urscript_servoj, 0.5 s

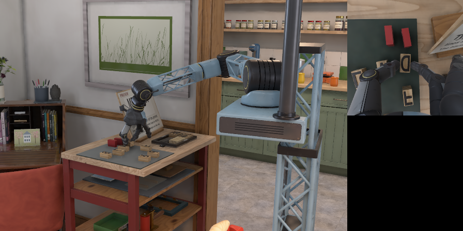R joints 66 88 75 110 66 -68 -24, 739 -200 40, 32 -15 -94, -27 -96 6, 25, tips 0 -25 176, 30 118 163, 0 23 178, -30 116 164. Torso joints 638. Base. Camera -229 1670 616, 36 -91 -21, -93 -37 1
servoj([1.1481, 1.5300, 1.3024, 1.9187, 1.1583, -1.1934, -0.4188])
rq_move(213)
set_thumb([0.000, -0.025, 0.176])
set_index([0.030, 0.118, 0.163])
set_middle([0.000, 0.023, 0.178])
set_ring([-0.030, 0.116, 0.164])
set_torso([0.638])
set_base([0.000, 0.000, 0.0000])

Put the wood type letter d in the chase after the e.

servoj([1.3088, 1.4817, 1.3307, 1.9788, 1.2234, -1.1555, -0.5585])
rq_move(219)
set_thumb([0.000, -0.024, 0.176])
set_index([0.030, 0.120, 0.162])
set_middle([0.000, 0.021, 0.177])
set_ring([-0.030, 0.115, 0.164])
set_torso([0.636])
set_base([0.000, 0.000, -0.0003])
